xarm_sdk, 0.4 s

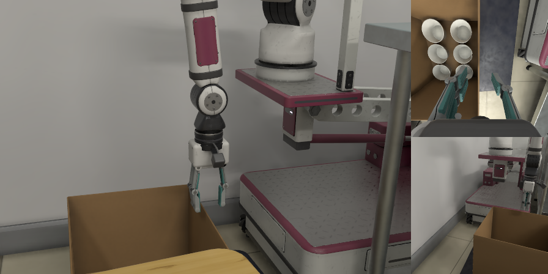R 654 225 394, -1 0 -100, -100 2 1, 50. Camera 978 1240 909, -28 -91 -32, -96 29 1
arm.set_servo_cartesian([653.8, 225.0, 394.4, 179.2, 0.1, -91.0])
arm.set_gripper_position(358)

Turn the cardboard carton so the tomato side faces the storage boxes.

arm.set_servo_cartesian([654.0, 225.6, 375.5, 179.2, 0.2, -90.9])
